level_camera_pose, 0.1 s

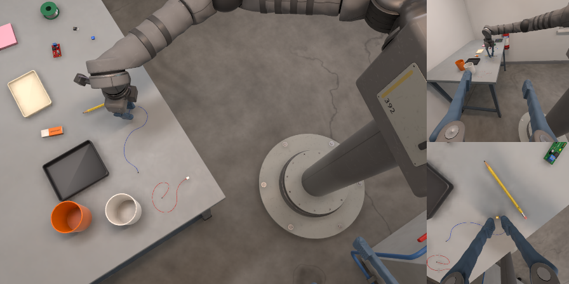R -248 961 358, -6 100 1, 9 -1 100, 16. L 239 719 -51, -64 32 69, 76 27 58, 124. Camera 1000, 0 96 26, 100 0 0
R438740339494600501509499600016 L560680237436532569576527558124

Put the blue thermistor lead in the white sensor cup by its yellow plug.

R437742340500600500509500600016 L560680237436532570576527558124
